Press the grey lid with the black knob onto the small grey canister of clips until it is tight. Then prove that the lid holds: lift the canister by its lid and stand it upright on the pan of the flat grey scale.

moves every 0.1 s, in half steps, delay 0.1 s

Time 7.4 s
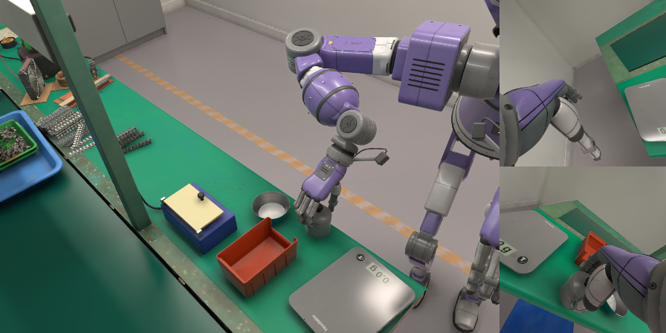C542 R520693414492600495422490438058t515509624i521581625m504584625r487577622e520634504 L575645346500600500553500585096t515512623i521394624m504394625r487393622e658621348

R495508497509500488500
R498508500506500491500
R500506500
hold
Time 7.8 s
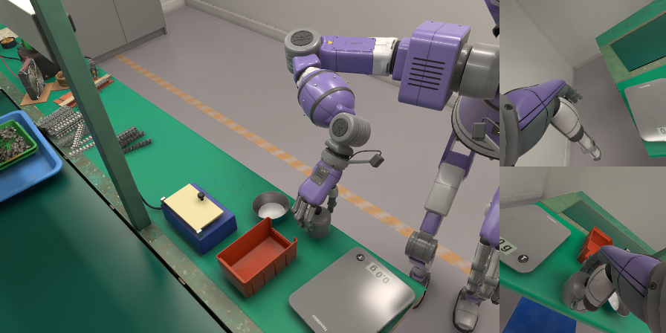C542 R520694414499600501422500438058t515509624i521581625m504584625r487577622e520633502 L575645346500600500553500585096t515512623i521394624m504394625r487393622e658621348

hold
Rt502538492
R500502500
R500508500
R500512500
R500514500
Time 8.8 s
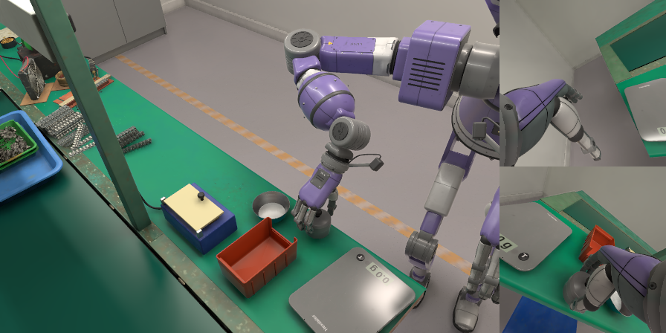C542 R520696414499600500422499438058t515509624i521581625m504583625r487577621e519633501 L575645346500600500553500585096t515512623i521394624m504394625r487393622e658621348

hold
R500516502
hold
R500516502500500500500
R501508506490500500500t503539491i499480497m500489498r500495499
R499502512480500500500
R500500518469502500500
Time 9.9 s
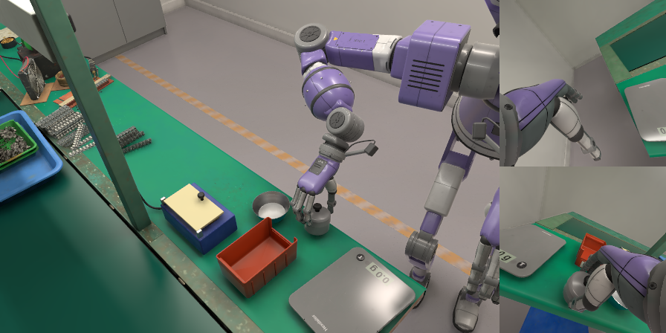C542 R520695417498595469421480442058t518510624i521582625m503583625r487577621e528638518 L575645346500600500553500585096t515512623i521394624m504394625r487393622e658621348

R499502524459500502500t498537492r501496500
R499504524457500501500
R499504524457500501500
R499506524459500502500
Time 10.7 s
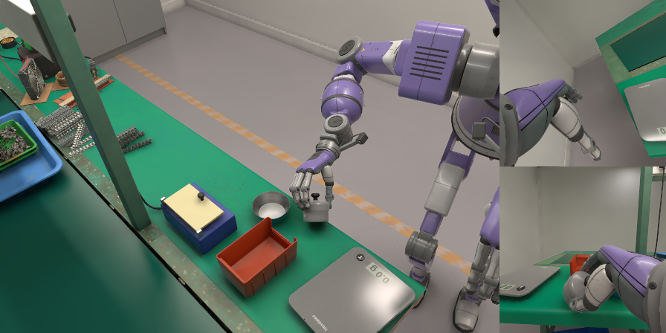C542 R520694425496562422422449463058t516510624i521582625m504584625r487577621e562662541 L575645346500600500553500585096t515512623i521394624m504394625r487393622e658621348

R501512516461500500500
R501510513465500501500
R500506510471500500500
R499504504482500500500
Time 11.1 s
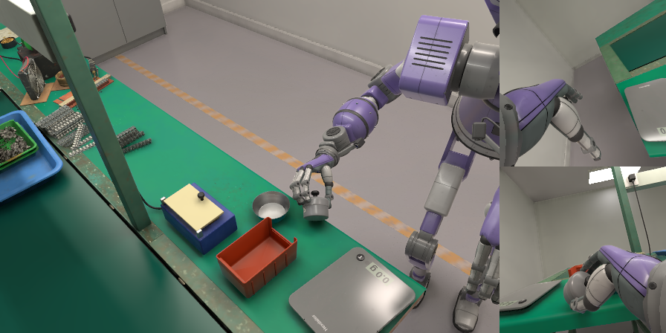C542 R520695428496540408423441478058t514510624i521581625m504584625r487578622e587684534 L575645346500600500553500585096t515512623i521394624m504394625r487393622e658621348

hold
R500500500
hold
hold
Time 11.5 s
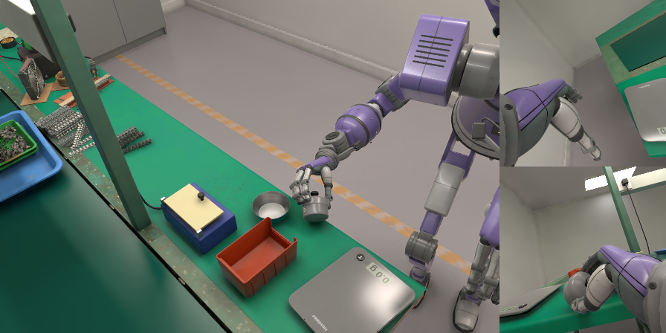C542 R520695429496535406423439481058t512509624i521581626m504584625r487578622e592689530 L575645346500600500553500585096t515512623i521394624m504394625r487393622e658621348

Rt503538492
hold
hold
hold
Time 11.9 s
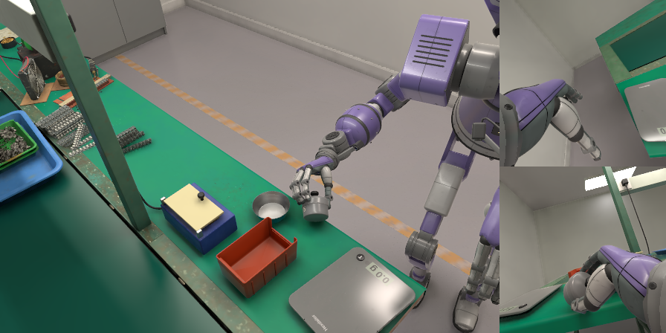C542 R520695429496535406423439481058t513509624i521581626m504584625r487578622e592689530 L575645346500600500553500585096t515512623i521394624m504394625r487393622e658621348

hold
R502498498492500500500e517520479
R503498495484500501500t504538492
R503494486479500502500
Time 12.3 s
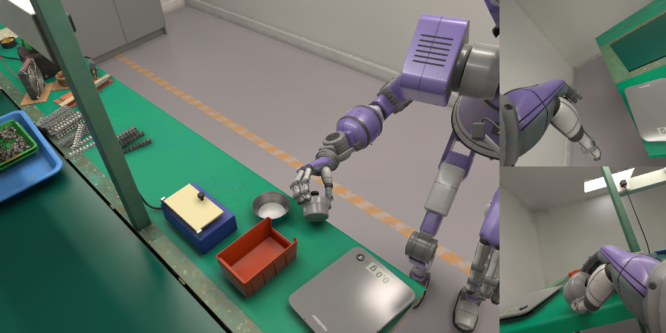C542 R520695428496531405423439483058t513509624i521581626m504584625r487578622e593690528 L575645346500600500553500585096t515512623i521394624m504394625r487393622e658621348

R504490480479500502500
R506484473485500501500
R507480469
R505476468
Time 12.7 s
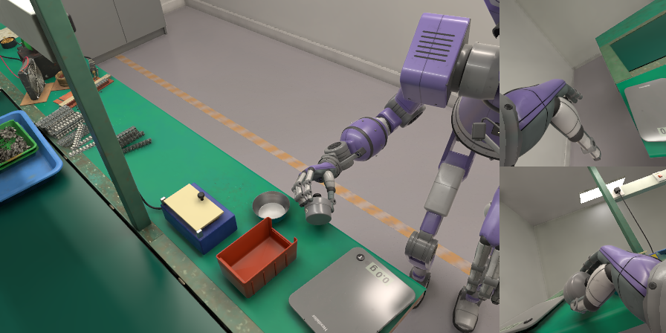C542 R521692423495520402423437491058t514509624i521581626m504584625r487578622e598697520 L575645346500600500553500585096t515512623i521394624m504394625r487393622e658621348

R505476468
R505478466
R507478467
R505480468t504538491
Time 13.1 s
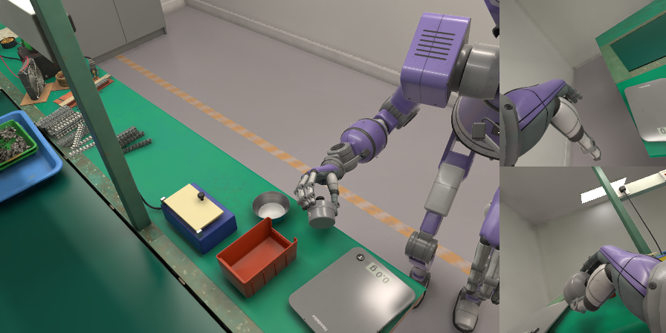C542 R522687416495520402423437491058t514509624i521581626m504584625r487578622e594698519 L575645346500600500553500585096t515512623i521394624m504394625r487393622e658621348

R507484469
R507486469
R504488470
R504492470
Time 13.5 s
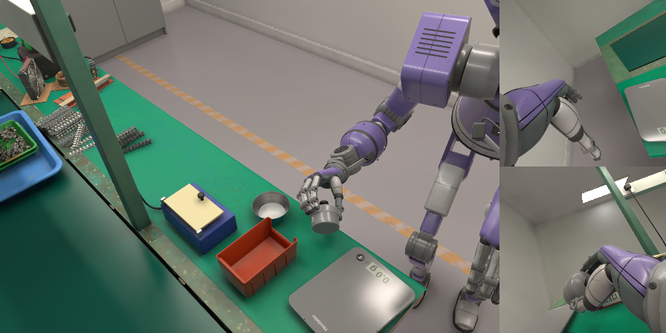C542 R523684410495520402423437491058t515510624i521581626m504584625r487578622e589699517 L575645346500600500553500585096t515512623i521394624m504394625r487393622e658621348

R506496471
R506498471
R506500473
R506504473
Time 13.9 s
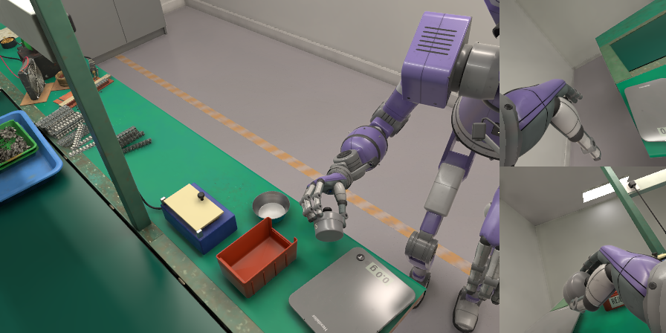C542 R524683404495520402423437491058t515510624i521581626m504584625r487578622e586701514 L575645346500600500553500585096t515512623i521394624m504394625r487393622e658621348

R506506473
R505510475
R505512475
R505512475
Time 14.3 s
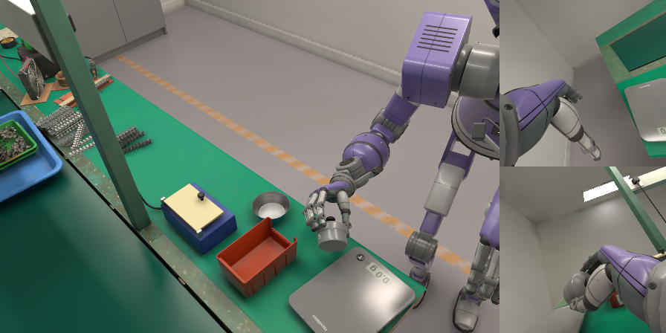C542 R525685398495520402423437491058t515510624i521581626m504584625r487578622e585703509 L575645346500600500553500585096t515512623i521394624m504394625r487393622e658621348

R505512475
R505512475
R505512475
R506512473504500499500
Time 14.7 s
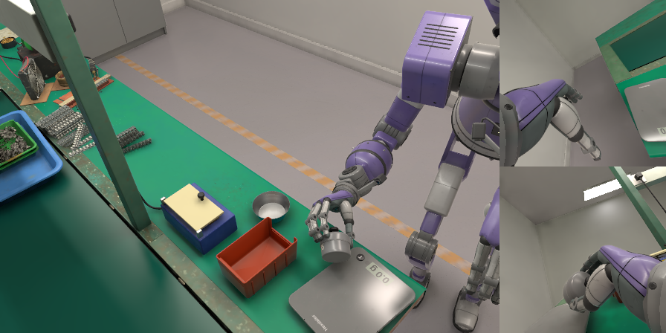C542 R527688392495520402423437491058t515510624i521581626m504584625r487578622e586706504 L575645346500600500553500585096t515512623i521394624m504394625r487393622e658621348

R506508473508498500500
R504504470512498501500
R504502472515500499500
R505498475516500499500e430478510
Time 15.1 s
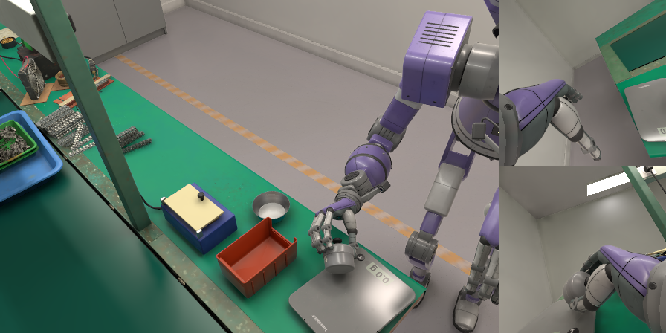C542 R528689386496526404423437486058t515510624i521581626m504584625r487578622e581706502 L575645346500600500553500585096t515512623i521394624m504394625r487393622e658621348

R504496480516500499500e428474511
R500498490510500500500t501538492i499479496e454482507
Re483494503
hold
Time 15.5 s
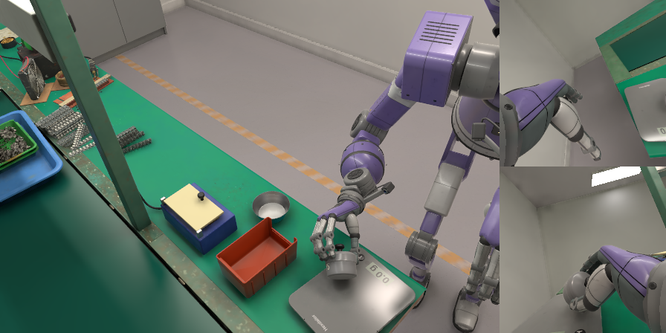C542 R528690383496535406423440481058t515509624i521581625m504584625r487578622e568702503 L575645346500600500553500585096t515512623i521394624m504394625r487393622e658621348

hold
hold
hold
hold
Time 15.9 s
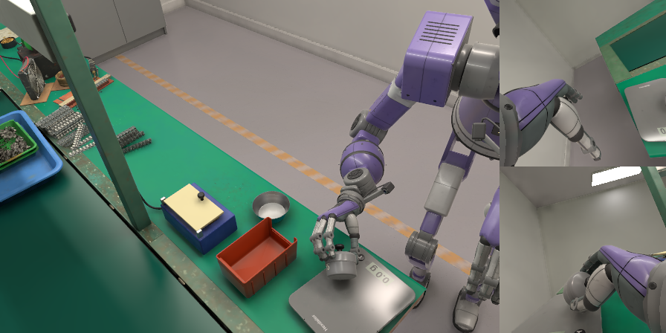C542 R528690383496535406423439481058t514509624i521581625m504584625r487578622e568702503 L575645346500600500553500585096t515512623i521394624m504394625r487393622e658621348

R500500498504500501500
R501502496510500500500
R500500490518500500500
R501498486525500499500
R499496484533500499500
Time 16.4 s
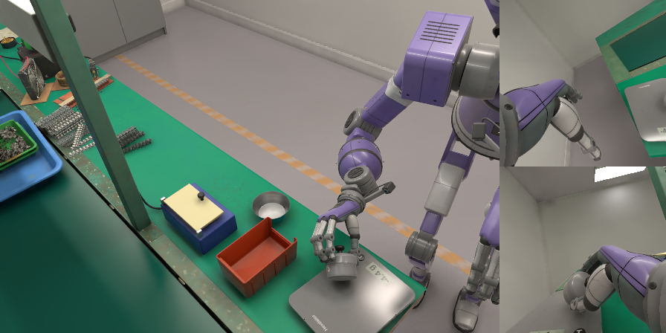C542 R528690382496541409423441477058t514509624i521581625m504584625r487578622e561699504 L575645346500600500553500585096t515512623i521394624m504394625r487393622e658621348

R500496482539500498500
R498496479541500498500
R498498479539500498500
R499498477541500498500
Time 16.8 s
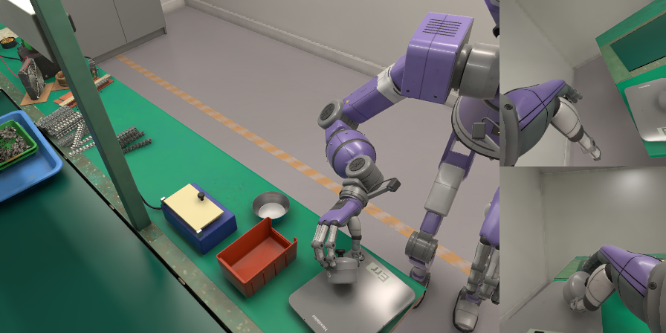C542 R528689379496562422422449463058t515510624i521581625m504584625r487578622e542688499 L575645346500600500553500585096t515512623i521394624m504394625r487393622e658621348

R499500477541500498500e453468433
R499502477541500498500
R499504475541500498500
R501506476539500498500
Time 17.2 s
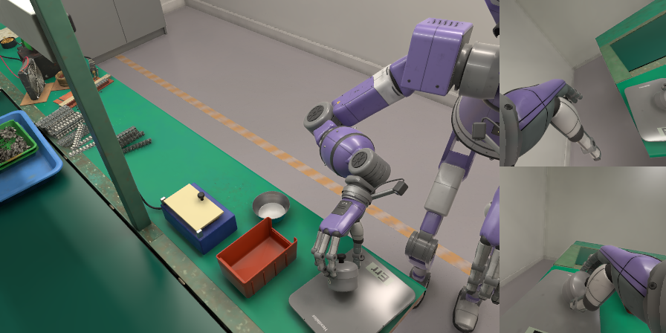C542 R528689375496582443422462451058t516510625i521582625m504584625r487578622e532681486 L575645346500600500553500585096t515512623i521394624m504394625r487393622e658621348

R501508476541500498500
R499512475541500498500
R499514475539500498500
R499514475539500498500
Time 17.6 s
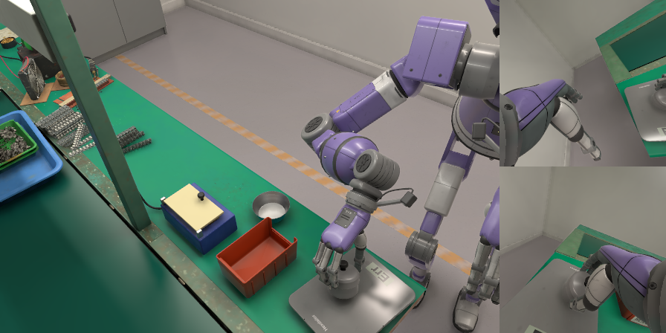C542 R528690371497595469421479442058t516510625i521582625m504584625r487578622e529678469 L575645346500600500553500585096t515512623i521394624m504394625r487393622e658621348

R499514477537500498500
R500512480533500499500
R501512484525500499500
hold
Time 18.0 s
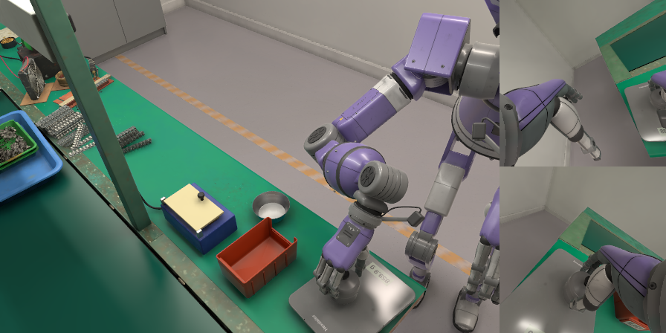C542 R527691368499600495421496438058t516510624i521582625m504584625r487578622e530674453 L575645346500600500553500585096t515512623i521394624m504394625r487393622e658621348

hold
R501508496500500500500
hold
hold
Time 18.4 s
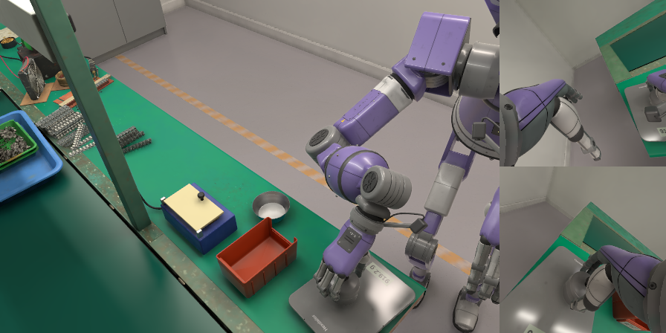C542 R527692367499600501421500438058t515510624i521581625m504584625r487578622e530673450 L575645346500600500553500585096t515512623i521394624m504394625r487393622e658621348

Rt500529495i499484498m501491498r500496499
R501504496t500510500i500495500m500497500r500499500
Rt500499500i500501500m500501500r500501500
Rt500499500i500501500m500501500r500502500
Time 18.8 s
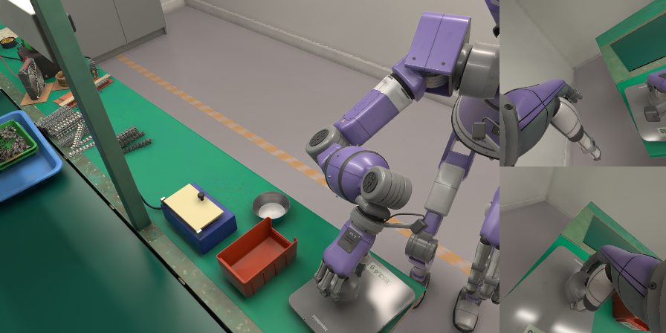C542 R527692367498600502421500438059t514509624i521581625m504584625r487578621e530673449 L575645346500600500553500585096t515512623i521394624m504394625r487393622e658621348

R503502496t500499500i500502500m500502500r500502500
R503500496t500499500i500502500m500503500r500503500
R501498496t501494500i500506500m500506500r500507500
R500492498t501491500i500511500m500510500r501514500
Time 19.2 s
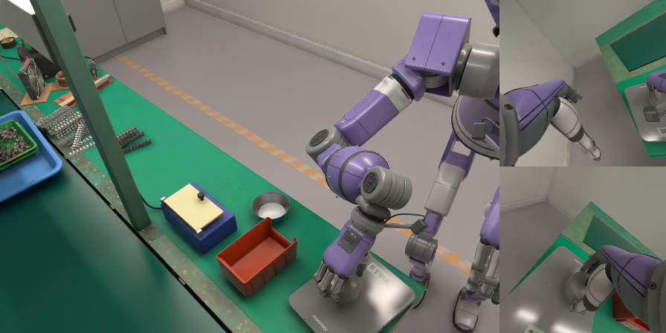C542 R528692367499600502421500438064t514506624i521584625m504586625r487580622e531673449 L575645346500600500553500585096t515512623i521394624m504394625r487393622e658621348

R500482498t501493500i500508500m500507500
R500470498t500497500m500503500e493484492
R500454500t500501500e490474488
R500438502
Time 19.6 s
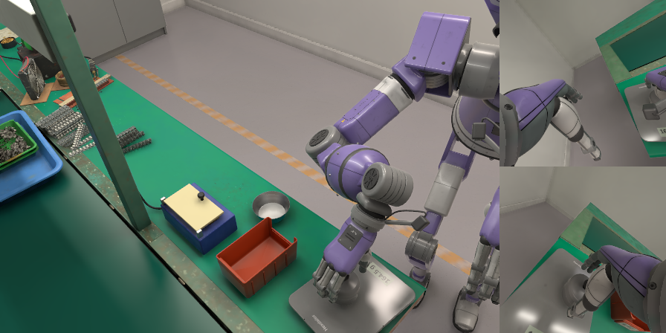C542 R528688367499600501421500438080t515498624i521593625m503595625r488593622e530672448 L575645346500600500553500585096t515512623i521394624m504394625r487393622e658621348

R504434503
R507436504
R512450509e490470490
R514464511e484468499
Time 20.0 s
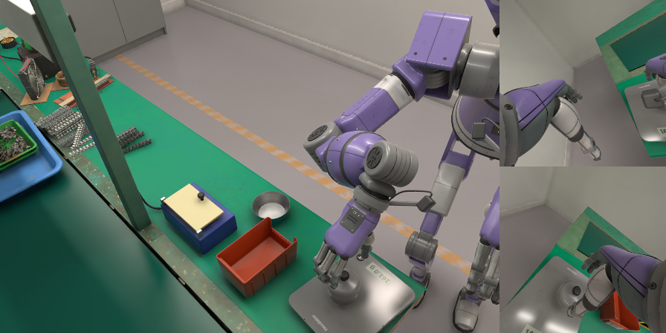C542 R528676368499600501421500438079t515500624i521593625m503594626r488594622e529666444 L575645346500600500553500585096t515512623i521394624m504394625r487393622e658621348

R508484510e489482504
R504494503e496492501
hold
hold
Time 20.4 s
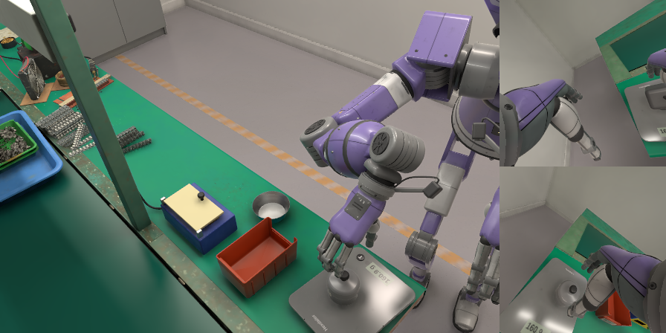C542 R530671369499600501421499438079t515500624i521593625m503594626r488594622e527661444 L575645346500600500553500585096t515512623i521394624m504394625r487393622e658621348

hold
hold
hold
hold
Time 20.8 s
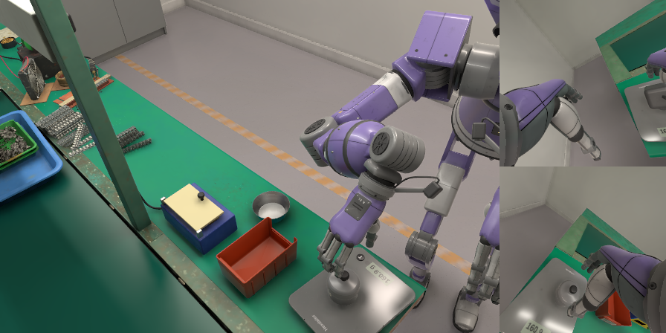C542 R530671369499600501421500438079t515500624i521593625m503594626r488594622e527661444 L575645346500600500553500585096t515512623i521394624m504394625r487393622e658621348

hold
hold
hold
